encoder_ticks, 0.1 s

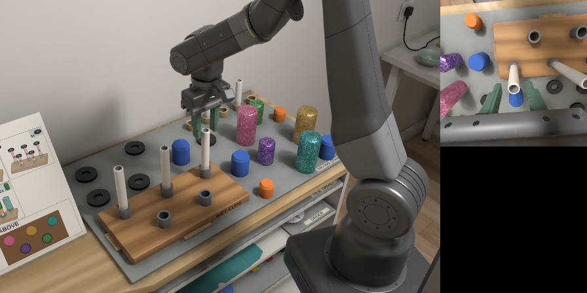R joints -37 33 93 0 53 17, 463 220 182, 1 0 -100, -35 94 0, 41. Torso joints 532. Base. Camera -401 497 839, 74 -27 -62, -32 -95 3
1629,2424,3111,2045,2653,2238,41,532,0,0,2048

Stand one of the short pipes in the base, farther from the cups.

1651,2413,3070,2046,2707,2215,41,532,0,0,2048
